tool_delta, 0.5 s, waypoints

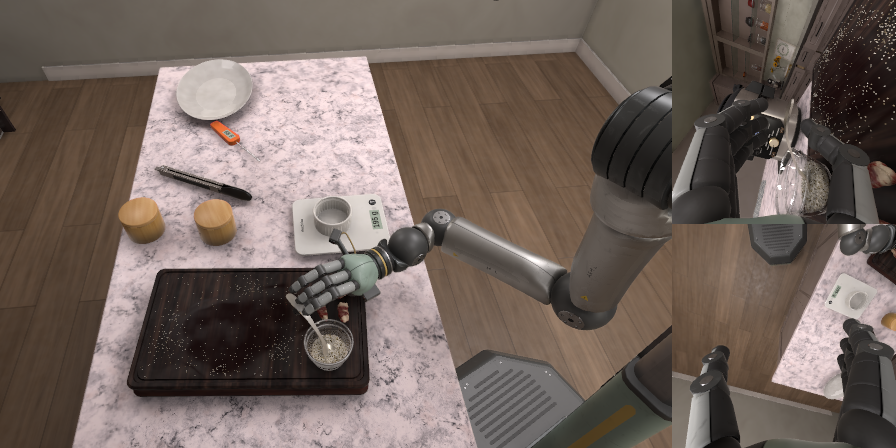R 325 351 863, 0 100 0, -85 0 -53, 126, tips 0 -75 145, 23 74 147, 0 74 147, -23 74 147. L -52 730 429, -85 0 -53, -14 97 21, 37, tips 0 29 145, 23 -27 147, 0 -27 147, -23 -27 147. Camera 869, 1 77 64, 100 -1 0

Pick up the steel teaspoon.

R500500500 L498500501499501499480t500489497i500506499m500506499r500506499
